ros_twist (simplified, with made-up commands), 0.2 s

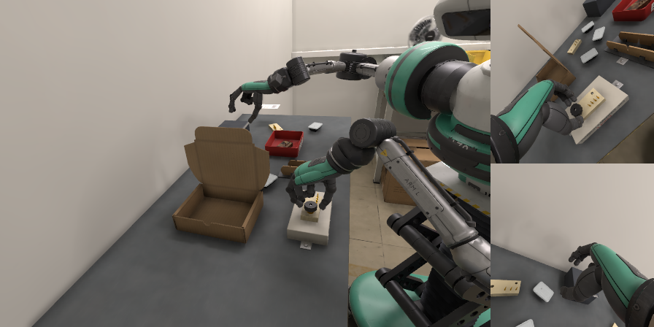R 532 -427 177, 41 -18 -90, 67 -60 43, 56, tips 15 11 125, 24 82 126, 7 82 125, -10 40 66, -21 40 59. L 458 -48 72, 1 0 -100, -71 71 -1, 33, tips 19 -24 124, 23 -73 126, 5 -71 125, -10 -42 57, -22 -41 52. Base. Camera 680 405 463, -15 -86 -49, -97 22 -9

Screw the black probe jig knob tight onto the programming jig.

right_twist: {linear: {x: 0.000, y: 0.000, z: 0.000}, angular: {x: 0.00, y: 0.00, z: 0.00}}
right_gripper: {position: 0.056}
right_thumb: {thumb_x: 0.000, thumb_y: 0.000, thumb_z: 0.000}
right_index: {index_x: 0.000, index_y: 0.000, index_z: 0.000}
right_middle: {middle_x: 0.000, middle_y: 0.000, middle_z: 0.000}
right_ring: {ring_x: 0.000, ring_y: 0.000, ring_z: 0.000}
right_little: {little_x: 0.000, little_y: 0.000, little_z: 0.000}
left_twist: {linear: {x: 0.022, y: 0.037, z: 0.103}, angular: {x: -0.24, y: -0.42, z: 0.13}}
left_gripper: {position: 0.041}
left_thumb: {thumb_x: -0.008, thumb_y: 0.003, thumb_z: 0.002}
left_index: {index_x: 0.001, index_y: 0.006, index_z: 0.000}
left_middle: {middle_x: 0.005, middle_y: -0.009, middle_z: 0.000}
left_ring: {ring_x: 0.000, ring_y: 0.006, ring_z: 0.018}
left_little: {little_x: 0.002, little_y: 0.003, little_z: 0.014}
cmd_vel: {linear: {x: 0.000, y: 0.000}, angular: {z: 0.00}}
